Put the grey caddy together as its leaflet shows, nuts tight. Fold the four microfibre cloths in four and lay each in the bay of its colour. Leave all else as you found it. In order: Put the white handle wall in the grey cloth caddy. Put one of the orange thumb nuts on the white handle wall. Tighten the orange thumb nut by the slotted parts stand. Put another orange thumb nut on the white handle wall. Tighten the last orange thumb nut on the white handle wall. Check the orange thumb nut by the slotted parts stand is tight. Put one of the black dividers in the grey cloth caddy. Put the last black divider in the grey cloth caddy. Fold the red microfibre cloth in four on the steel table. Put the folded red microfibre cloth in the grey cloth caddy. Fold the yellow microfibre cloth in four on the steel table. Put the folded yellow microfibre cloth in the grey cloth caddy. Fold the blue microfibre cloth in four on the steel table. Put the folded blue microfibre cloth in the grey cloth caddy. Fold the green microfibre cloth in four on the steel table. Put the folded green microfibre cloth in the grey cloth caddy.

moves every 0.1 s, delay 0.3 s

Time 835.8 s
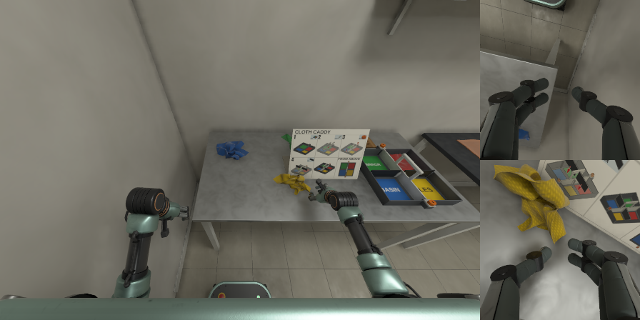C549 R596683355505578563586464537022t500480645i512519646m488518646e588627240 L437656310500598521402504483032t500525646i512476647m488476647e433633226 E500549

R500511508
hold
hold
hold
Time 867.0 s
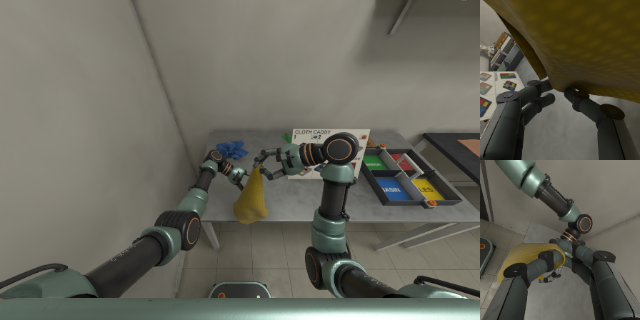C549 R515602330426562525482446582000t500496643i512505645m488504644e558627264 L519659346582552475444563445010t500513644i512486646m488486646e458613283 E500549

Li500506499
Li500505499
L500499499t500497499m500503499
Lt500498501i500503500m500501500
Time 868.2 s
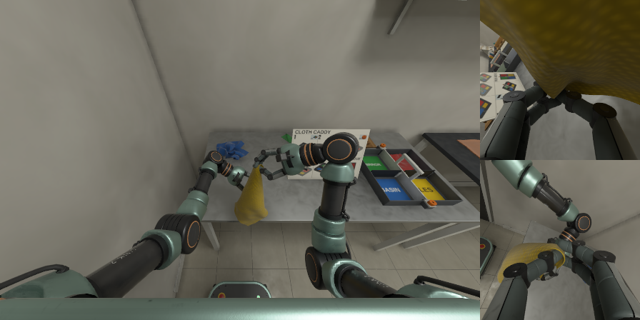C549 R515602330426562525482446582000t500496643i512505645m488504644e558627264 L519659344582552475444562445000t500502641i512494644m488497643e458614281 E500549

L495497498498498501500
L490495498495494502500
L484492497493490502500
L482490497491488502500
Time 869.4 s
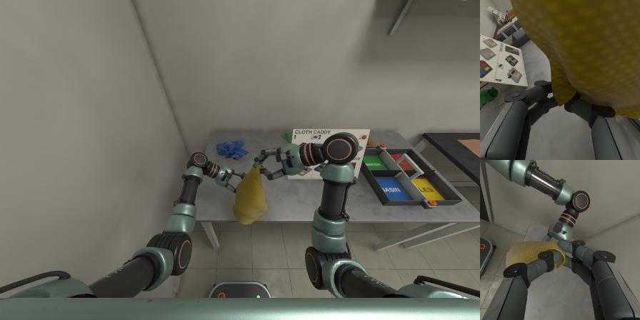C549 R515602330426562525482446582000t500496643i512505645m488504644e558627264 L504652343585552490464541416000t500502642i512495644m488497644e451623269 E500549

hold
L500499499500500500500
hold
hold
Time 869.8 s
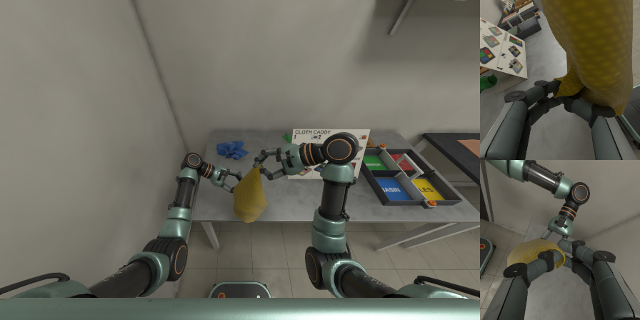C549 R515602330426562525482446582000t500496643i512505645m488504644e558627264 L502651343584553492469536412000t500502642i512495644m488497644e449624268 E500549

hold
hold
hold
hold
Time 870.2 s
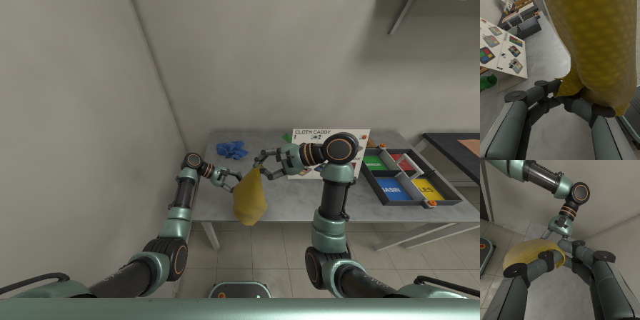C549 R515602330426562525482446582000t500496643i512505645m488504644e558627264 L501651343584553492469536412000t500502642i512495644m488497644e449624268 E500549

hold
hold
hold
hold
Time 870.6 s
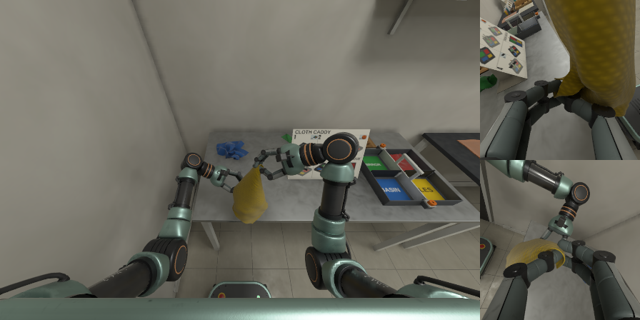C549 R515602330426562525482446582000t500496643i512505645m488504644e558627264 L501651343584553492469536412000t500502642i512495644m488497644e449624268 E500549

hold
hold
hold
hold
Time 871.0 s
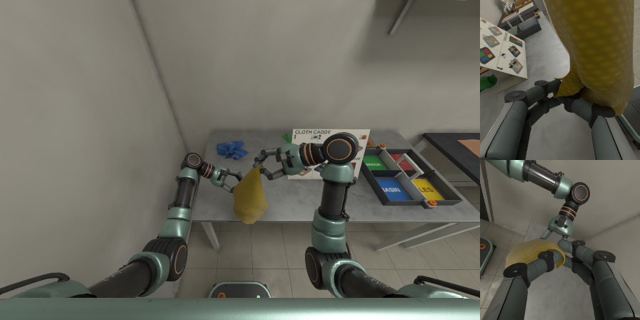C549 R515602330426562525482446582000t500496643i512505645m488504644e558627264 L501651343584553492469536412000t500502642i512495644m488497644e449624268 E500549

hold
R502502500505496498500 L496497499499498501500
R504504500510492496500 L492494498498495501500
R504506501512489495500 L490493498497494501500
R504506501513489495500 L490493497497494501500
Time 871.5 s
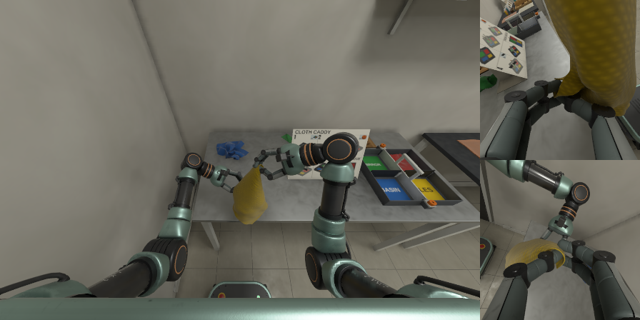C549 R515602330426562525482445582000t500496643i512505645m488504644e559627264 L501651343584553492469536412000t500502642i512495644m488497644e449624268 E500549

R504506501512489495500 L490493498497495501500
R505506501512489495500 L491493498498495501500
R505506501513489495500 L491493498497495502500
R505506500513489495500 L491493497497495502500
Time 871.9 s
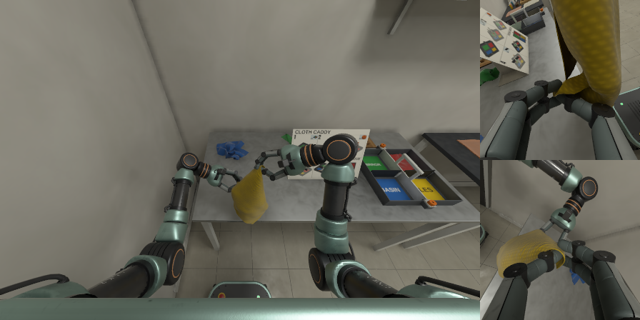C549 R517605331426563525467434568000t500496643i512505645m488504644e562627263 L498649343584554497476532408000t500502642i512495644m488497644e447626265 E500549

R504505500512489495500 L490493498497495501500i500512495
R504505501512489494500 L490493498497494501500
R504506501512489494500 L490493498497494501500
R504506501512489495500 L491493497497495501500t500487493
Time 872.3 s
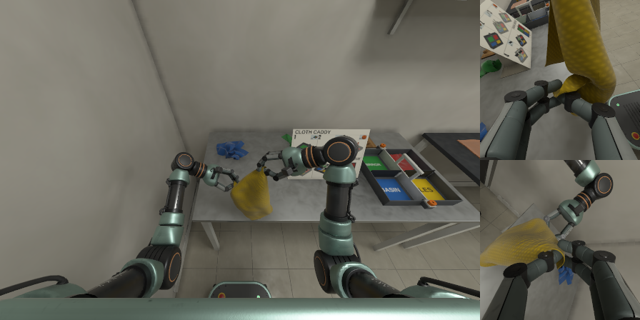C549 R519608332427564524452427549000t500496643i512505645m488504644e565627262 L494646343583556501482527406000t500502642i512495644m488497644e444627263 E500549

R505506501512489495500 L491493497498495501500
R505506501513489495500 L491493498498495501500
R505506501513489495500 L491493498497494502500m500511495
R504506501512490495500 L491493498497494502500
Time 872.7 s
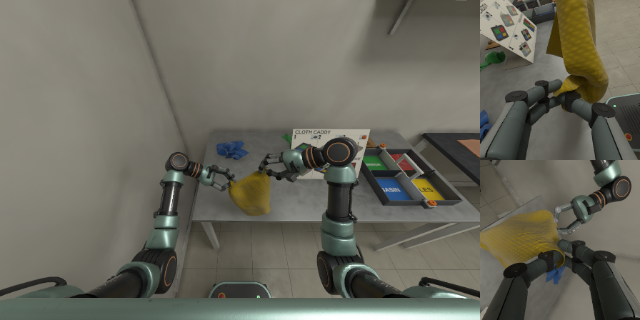C549 R521611333428565524441424528000t500496643i512505645m488504644e567627261 L490644342582558505489523403000t500502642i512495645m488497644e442628261 E500549

R504505501512490495500 L491493498497495501500
R504506500512489495500 L490493498498495501500i500512494
R504506500512488495500 L491493497499497502500
R503506501512488495500 L493493497501498502500
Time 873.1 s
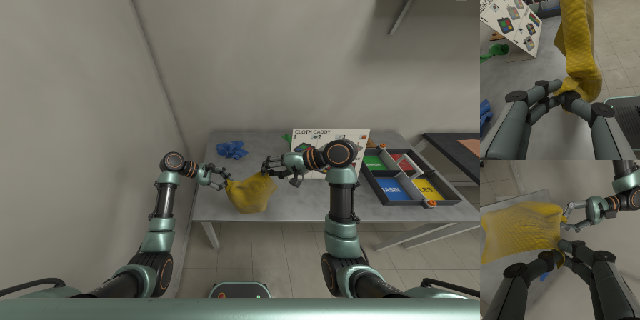C549 R523614334429566524433426505000t500496643i512505645m488504644e569628260 L486641342579560509497520402000t500502642i512495645m488497644e439628260 E500549

R503505501513488495500 L495493497502499502500
R502505501513488495500 L495494497502500502500
R502506500512488494500 L495493497502500502500
R502506501512488495500 L494493497502499503500
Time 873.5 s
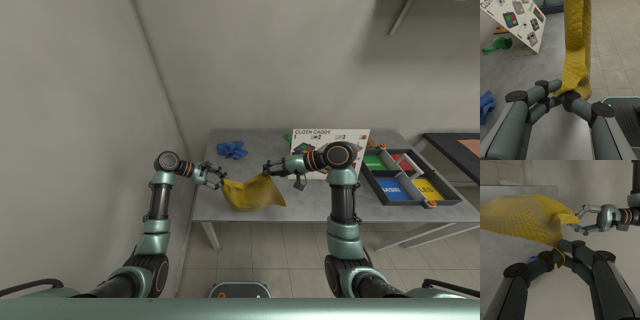C549 R524616334429567524429431484000t500496643i512505645m488504644e571628259 L483639342578562512500518402000t500502642i512495645m488497645e437629259 E500549

R503505501512488495500 L494494497502499503500
R503505501512487495500 L494494497502500502500
R503506500512488495500 L495493497502500502500
R503506501513488495500 L494493497502499502500
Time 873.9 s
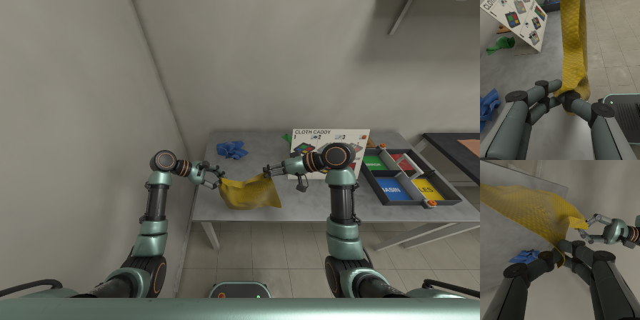C549 R525619335430567524430443457000t500496643i512505645m488504644e571628258 L481636341575564515501522402000t500501642i512495645m488497645e436629258 E500549

R503506500513488495500 L494494496502499502500
R502505500512487495500 L495494496502500502500
R502506500512488494500 L495493497502500503500
R502506501512488495500 L494493497502499503500
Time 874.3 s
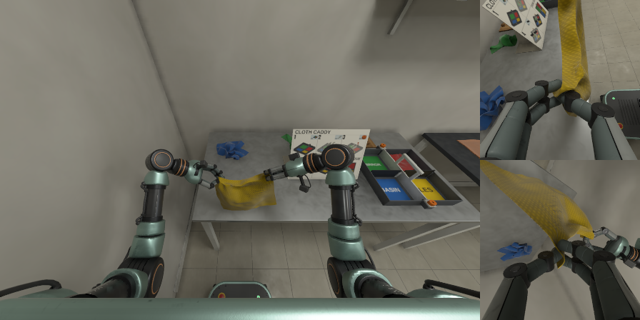C549 R526622336431568523436457437000t500496643i512505645m488504644e572628258 L478634340573566517501524403000t500501642i512495645m488497645e434629257 E500549

R503506501512488495500 L494494497502499502500
R503505501512488495500 L494494497502499502500
R503505500512488495500 L495493497502500502500
R502506500512488495500 L495493497502500503500
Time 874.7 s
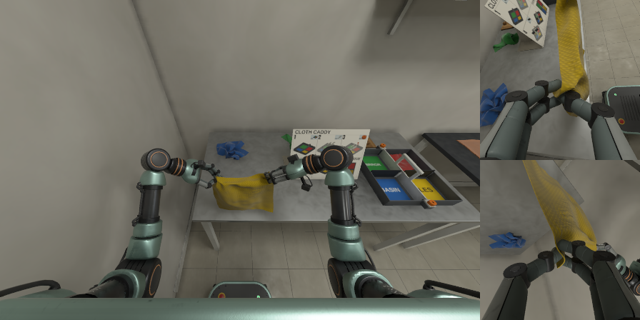C549 R527625337432569523446473420000t500496643i512505645m488504644e572628257 L476632339570568520501527404000t500501642i512495645m488497645e432629257 E500549

R503506501513487495500 L494493497502499503500
R502505501512488495500 L494494497502499502500
R502503500
R500500499503498499500 L499498498
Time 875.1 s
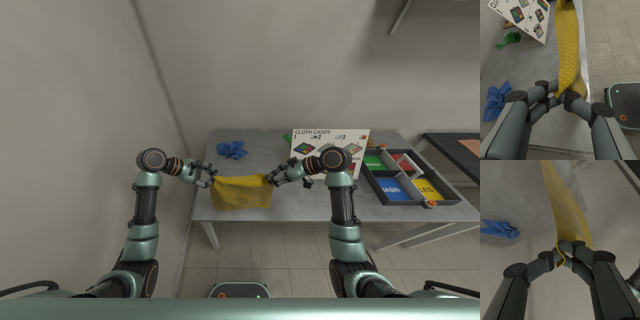C549 R528627337433570523460491409000t500496643i512505645m488504644e573628256 L474630338568570522500530405000t500501642i512495645m488497645e431629257 E500549

hold
hold
hold
hold
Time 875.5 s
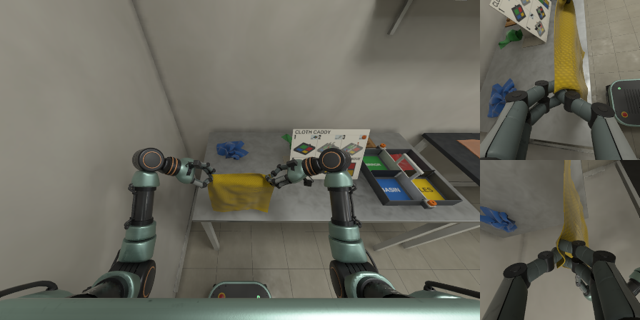C549 R529629338433570524468501405000t500496643i512505645m488504644e573628256 L472629338567570523500531405000t500501642i512495645m488497645e430629256 E500549

hold
hold
hold
hold
